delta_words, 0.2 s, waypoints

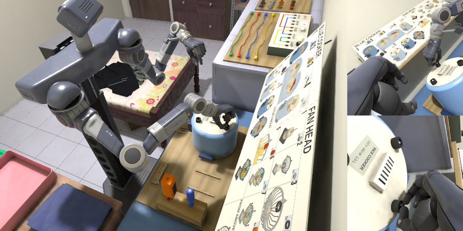R 155 810 712, 41 87 -29, 58 0 82, 0, tips 18 35 106, 19 54 109, 6 44 67, -10 41 60, -21 40 55. L 55 690 1039, 30 79 -54, -38 62 69, 22, tips 15 -21 124, 15 -73 126, 7 -44 74, -10 -40 66, -21 -40 59. Base. Camera 1003, -7 71 70, 99 10 0

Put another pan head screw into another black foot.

R right 0 open 6t500496500i499507500m500500502r500500501l500500501 L right 0 open 1t501500500i500500500m500500500r500500500l500500500 B500500500
